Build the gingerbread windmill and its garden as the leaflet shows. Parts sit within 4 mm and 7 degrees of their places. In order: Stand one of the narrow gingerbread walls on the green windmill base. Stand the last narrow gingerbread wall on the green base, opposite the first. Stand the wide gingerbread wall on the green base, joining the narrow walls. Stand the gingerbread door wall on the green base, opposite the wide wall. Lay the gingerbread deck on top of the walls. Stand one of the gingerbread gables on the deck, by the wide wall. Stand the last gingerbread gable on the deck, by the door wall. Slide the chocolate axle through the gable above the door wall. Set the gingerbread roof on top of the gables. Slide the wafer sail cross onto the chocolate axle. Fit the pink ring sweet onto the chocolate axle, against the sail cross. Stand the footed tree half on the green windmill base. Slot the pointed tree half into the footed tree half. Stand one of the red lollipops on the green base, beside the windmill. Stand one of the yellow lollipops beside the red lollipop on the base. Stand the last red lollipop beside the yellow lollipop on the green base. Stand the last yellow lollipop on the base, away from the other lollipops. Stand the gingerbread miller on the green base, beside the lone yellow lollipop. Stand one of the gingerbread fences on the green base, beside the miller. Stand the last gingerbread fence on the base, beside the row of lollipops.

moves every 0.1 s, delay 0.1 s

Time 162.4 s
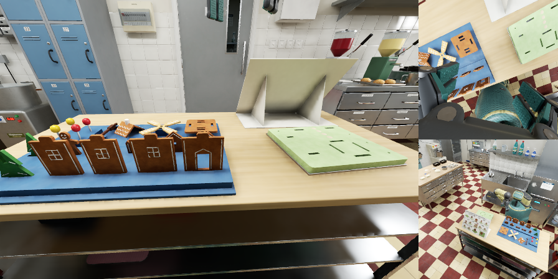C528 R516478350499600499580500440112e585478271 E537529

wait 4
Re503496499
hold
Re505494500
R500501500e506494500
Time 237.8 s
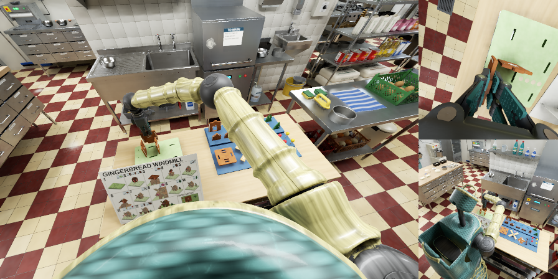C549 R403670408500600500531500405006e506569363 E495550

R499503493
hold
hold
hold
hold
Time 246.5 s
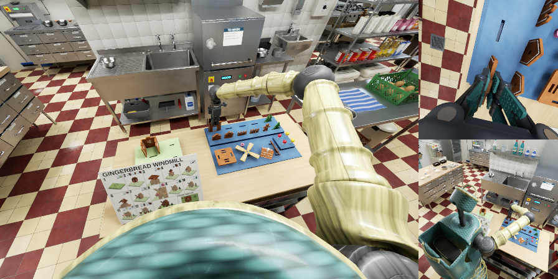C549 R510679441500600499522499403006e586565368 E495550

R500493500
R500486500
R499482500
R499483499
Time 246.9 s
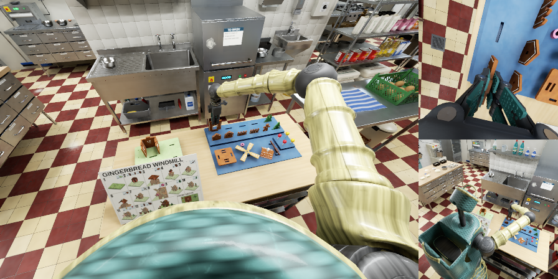C549 R510675441500600499522499403006e587563368 E495550

R500490499
R500496500
hold
hold
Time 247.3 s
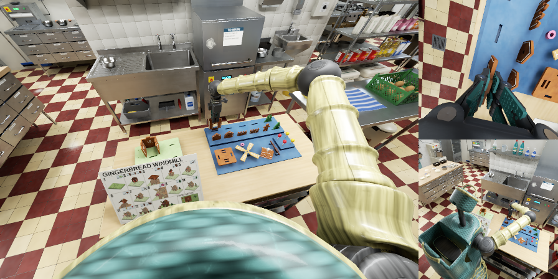C549 R510671441500600499522499403006e588561368 E495550

R487497491
R475495482
R465494477500499500500
R458495474
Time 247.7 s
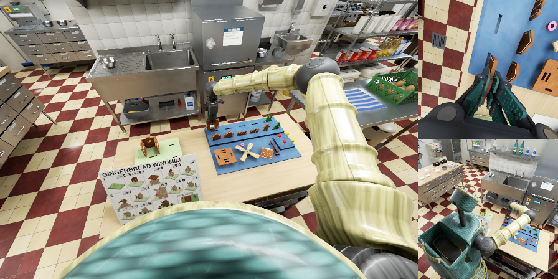C549 R503670436500600499522499403006e586559368 E495550

R455496473500499500500
R456497474500498500500
R456497473
R457498472500499500500
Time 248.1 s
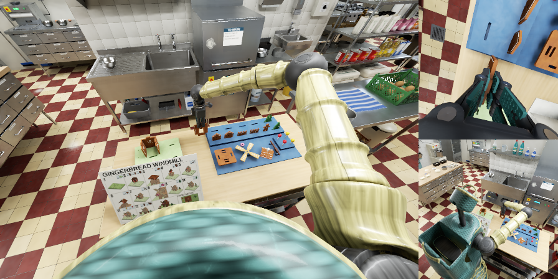C549 R484668424500600499525499403006e576556370 E495550

R457498471500499500500
R457498471500499500500
R458499471500498501500e470493501
R459499470e469495501
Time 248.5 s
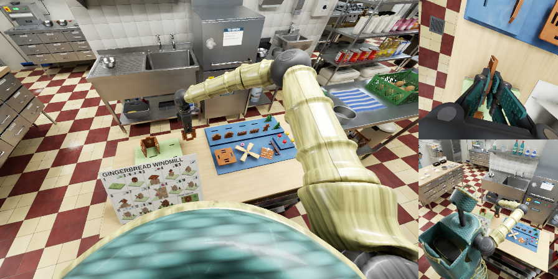C549 R465668412500600499526499404006e564554371 E495550

R459499469499499500500
R459499468
R459500469500499500500
R459500469500498500500
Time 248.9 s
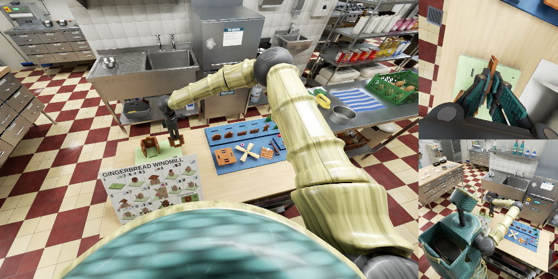C549 R447668398500600498528498404006e549553371 E495550

R458501470
R457501473500499501500
R456503478
R457504483
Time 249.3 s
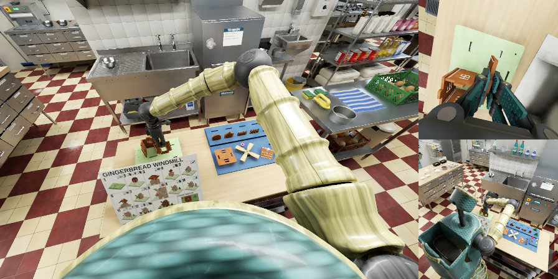C549 R428668386500600498530498405006e534554370 E495550

R462505491
R469505499
R479505503
R487503503
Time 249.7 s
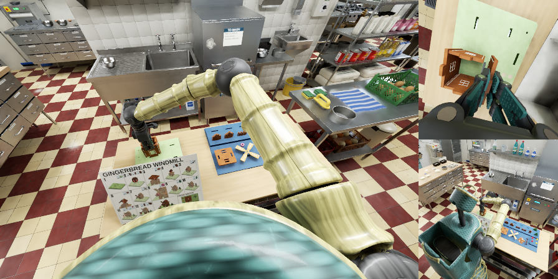C549 R412671383500600498530498405006e519559367 E495550

R494501502
hold
hold
hold
hold
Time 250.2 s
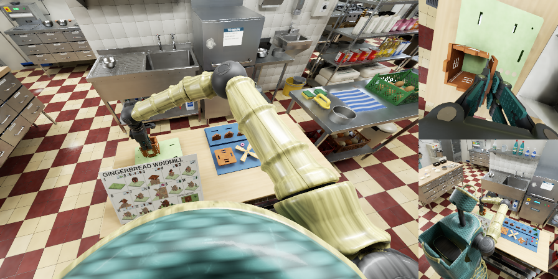C549 R410671384500600499530499405006e516561366 E495550

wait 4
R500504503500499499500
R499508506
R499509504
R500507501
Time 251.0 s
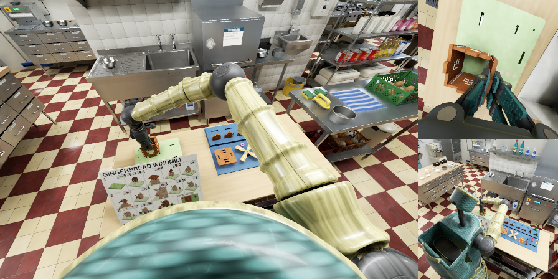C549 R410673385501600498531498405006e515563366 E495550

R501507500501500500500
R500508500
R500510500
R500511500
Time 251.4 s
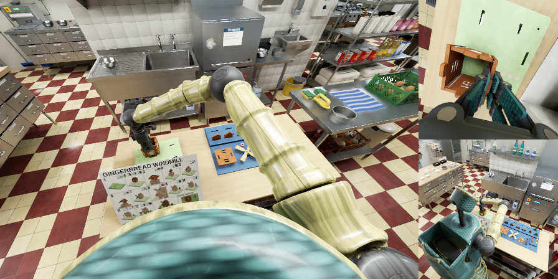C549 R409677385501600499531499405006e514565366 E495550

R500507500
hold
hold
hold
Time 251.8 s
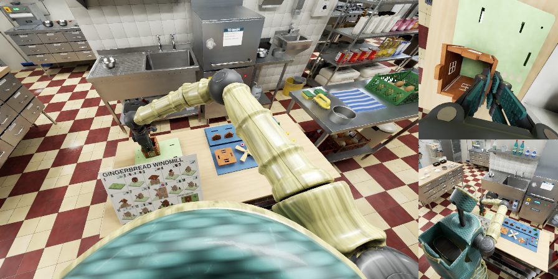C549 R409679385501600499531499405006e513567366 E495550

hold
hold
R500502500500500500516
hold
hold
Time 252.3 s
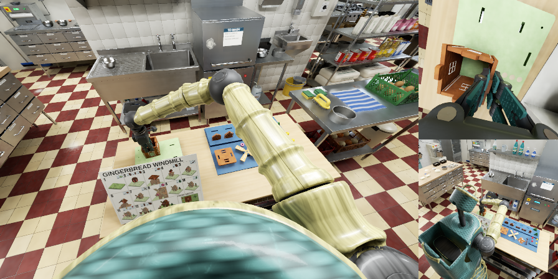C549 R410680385501600499531499405013e514567366 E495550

hold
R500492499
R500481499
R502473501501500500500
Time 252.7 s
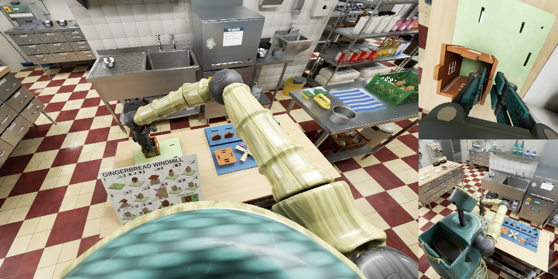C549 R410679385501600499531499405022e514567366 E495550

R506472503503499501505e511476501
R516478508506498504500e521472503
R531487513509497506500
R543494517511496508497
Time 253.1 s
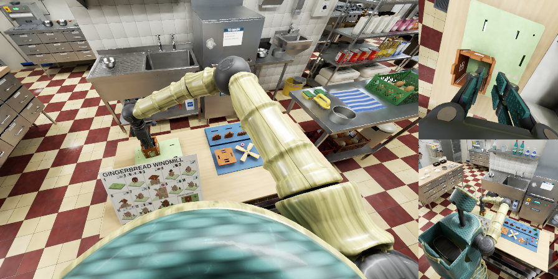C549 R413668387498600504532505405027e520556367 E495550

R549499516513495509500
R550502513513495508500
R550504509513495508500
R550505507513495508500
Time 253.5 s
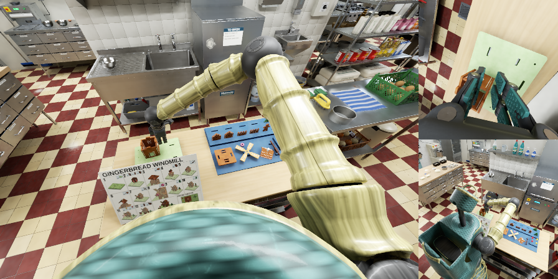C549 R433667394485596523536527411024e540544369 E495550

R551505504512495509500e558499500
R552506501512495509500e567513500
R552506499513495508500e573525498
R550505497514495508500
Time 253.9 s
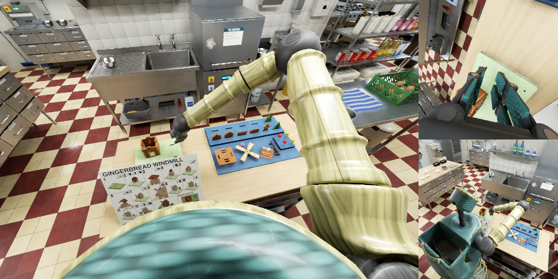C549 R456669396470587539538549421024e566543369 E495550

R549505494514496509500
R550506491514496509500
R550507490514495509500
R550507488514495509500
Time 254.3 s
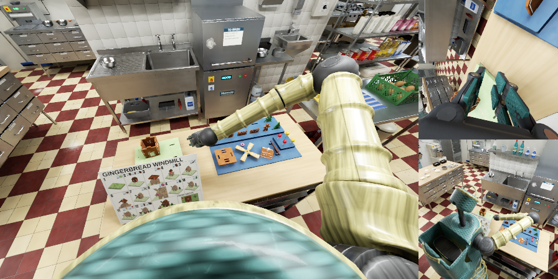C549 R478671393456572553535568436024e601559363 E495550

R550506485514496509500
R549506483514496509500e575551448
R548507481514495509500
R547509481514495509500
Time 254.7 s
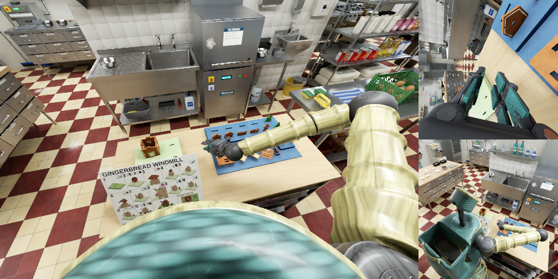C549 R500674386443554562529584454024e634579345 E495550

R545509481513496509500
R542510481513496508500
R539510482512496507500
R537511484511497507500
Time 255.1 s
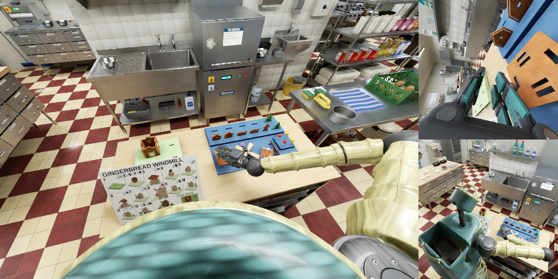C549 R519677377433533567520594473024e657595319 E495550

R539514483509497506500
R543517482507498504500
R541518485504499502500
R535518489502499501500
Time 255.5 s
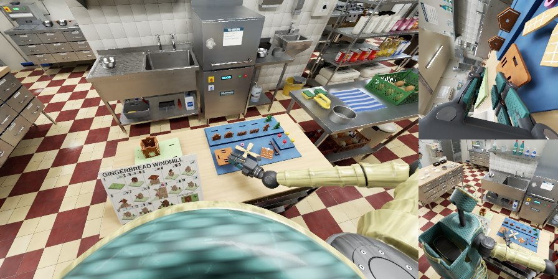C549 R537682369429519567513598486024e668599300 E495550

R526516494
R518512498
R510507499
R504503500
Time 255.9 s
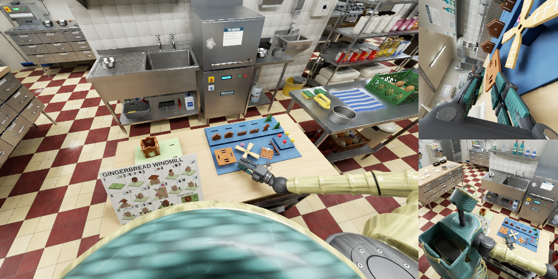C549 R549689366428517567512599488024e672598293 E495550

hold
hold
hold
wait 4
R494506504e496508505
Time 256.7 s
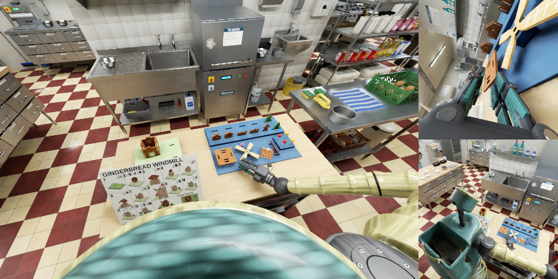C549 R550690366428517567512599488024e672598293 E495550

R489512508
R487514511
R487511512
R488507510
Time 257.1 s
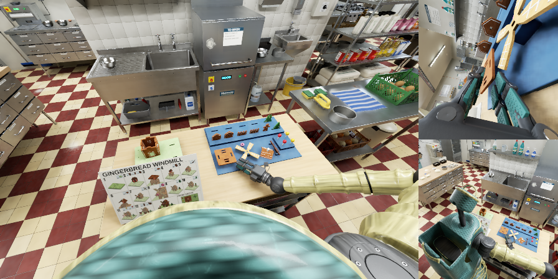C549 R547694369428517567512599488024e669602298 E495550

R490504508
R494502505
hold
hold
